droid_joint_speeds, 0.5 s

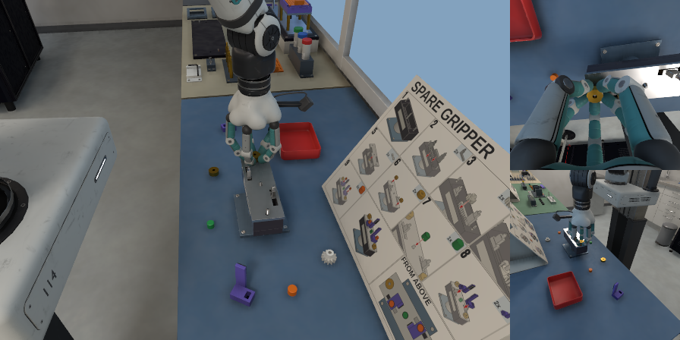R joints -44 29 116 0 34 -169, 395 329 99, 0 0 -100, -83 -56 0, 19, tips 0 -18 147, 17 -6 146, 10 14 146, -11 14 147, -17 -6 146. Torso joints 760. Camera 364 -261 548, 4 77 -64, 100 -6 0

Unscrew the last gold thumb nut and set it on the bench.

[0.00, -0.03, 0.00, 0.00, 0.04, 1.07, 0.84, 0.000, -0.014, 0.002, 0.017, -0.006, 0.003, 0.010, 0.014, 0.003, -0.011, 0.015, 0.003, -0.017, -0.005, 0.004, 0.000]
